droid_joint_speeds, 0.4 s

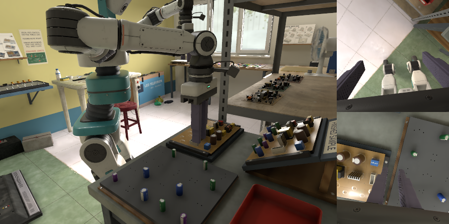R joints 33 100 -39 105 -84 83 53, 338 -519 945, -1 0 -100, -69 -72 0, 23. L joints 119 17 -96 86 117 -94 69, 439 39 1119, 0 0 -100, 0 -100 0, 128. Torso joints 375. Base. Camera 170 -1041 1217, 14 93 -34, 99 -16 -4

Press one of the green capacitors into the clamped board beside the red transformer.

[-0.05, -0.01, -0.08, -0.85, 0.10, -0.02, -1.17, 0.82, 0.00, 0.00, 0.00, 0.00, 0.00, 0.00, 0.00, 0.00, 0.000, 0.000, 0.000, 0.000]
